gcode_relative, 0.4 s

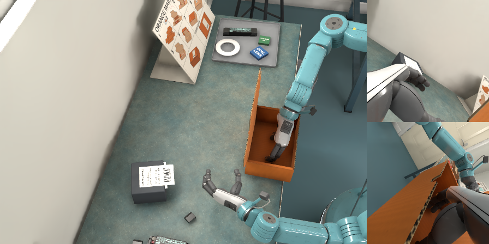R 526 26 817, 35 3 -93, 0 100 3, 78, tips 13 -1 124, 21 93 125, 4 93 125. L 672 212 907, 27 -95 -16, -96 -27 0, 74, tips 15 -2 124, 21 -91 125, 4 -92 125. Base. Camera 577 889 2114, 18 -57 -80, -97 -23 -5

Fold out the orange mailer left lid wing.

T1 G91 G1 X0.0 Y0.0 Z0.0 A0.0 B0.0 C0.0 S63.4
T1 M100 (thumb) 2.5 1.5 -0.1
T2 G91 G1 X-29.0 Y-25.9 Z12.1 A-0.4 B-0.1 C-1.4 S74.1
